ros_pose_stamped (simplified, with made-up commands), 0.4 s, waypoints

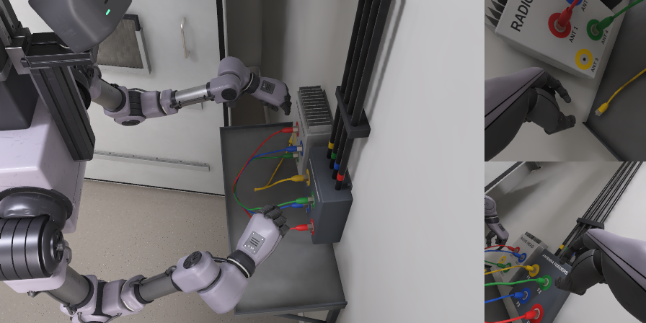R 490 -59 274, 58 60 -55, 34 44 83, 13, tips 15 27 125, 22 67 126, 5 43 74, -11 40 66, -27 38 59. L 577 422 141, 39 26 -88, -83 51 -21, 13, tips 15 -27 124, 22 -66 125, 5 -43 74, -11 -40 66, -27 -38 59. Base. Camera 379 -616 1211, 4 62 -79, 100 -8 -1
right_pose: {position: {x: 0.4903, y: -0.0587, z: 0.2745}, orientation: {x: 0.306, y: 0.827, z: 0.432, w: 0.189}}
right_gripper: {position: 0.0130}
right_thumb: {thumb_x: 0.0146, thumb_y: 0.0268, thumb_z: 0.1246}
right_index: {index_x: 0.0222, index_y: 0.0666, index_z: 0.1258}
right_middle: {middle_x: 0.0050, middle_y: 0.0431, middle_z: 0.0744}
right_ring: {ring_x: -0.0113, ring_y: 0.0405, ring_z: 0.0663}
right_little: {little_x: -0.0271, little_y: 0.0378, little_z: 0.0592}
left_pose: {position: {x: 0.5765, y: 0.4217, z: 0.1414}, orientation: {x: -0.495, y: 0.835, z: 0.015, w: 0.242}}
left_gripper: {position: 0.0129}
left_thumb: {thumb_x: 0.0147, thumb_y: -0.0269, thumb_z: 0.1241}
left_index: {index_x: 0.0222, index_y: -0.0662, index_z: 0.1251}
left_middle: {middle_x: 0.0050, middle_y: -0.0434, middle_z: 0.0738}
left_ring: {ring_x: -0.0113, ring_y: -0.0401, ring_z: 0.0662}
left_little: {little_x: -0.0271, little_y: -0.0378, little_z: 0.0593}
base: {forward: 0.0000, left: 0.0000, turn_left: 0.000}

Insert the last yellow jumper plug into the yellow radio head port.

right_pose: {position: {x: 0.4907, y: -0.0593, z: 0.2747}, orientation: {x: 0.305, y: 0.827, z: 0.432, w: 0.190}}
right_gripper: {position: 0.0129}
right_thumb: {thumb_x: 0.0145, thumb_y: 0.0269, thumb_z: 0.1246}
right_index: {index_x: 0.0225, index_y: 0.0660, index_z: 0.1259}
right_middle: {middle_x: 0.0050, middle_y: 0.0431, middle_z: 0.0737}
right_ring: {ring_x: -0.0114, ring_y: 0.0404, ring_z: 0.0664}
right_little: {little_x: -0.0273, little_y: 0.0377, little_z: 0.0593}
left_pose: {position: {x: 0.6215, y: 0.4119, z: 0.0472}, orientation: {x: -0.603, y: 0.768, z: 0.092, w: 0.193}}
left_gripper: {position: 0.0139}
left_thumb: {thumb_x: 0.0148, thumb_y: -0.0270, thumb_z: 0.1242}
left_index: {index_x: 0.0221, index_y: -0.0668, index_z: 0.1250}
left_middle: {middle_x: 0.0050, middle_y: -0.0434, middle_z: 0.0739}
left_ring: {ring_x: -0.0116, ring_y: -0.0408, ring_z: 0.0654}
left_little: {little_x: -0.0273, little_y: -0.0377, little_z: 0.0594}
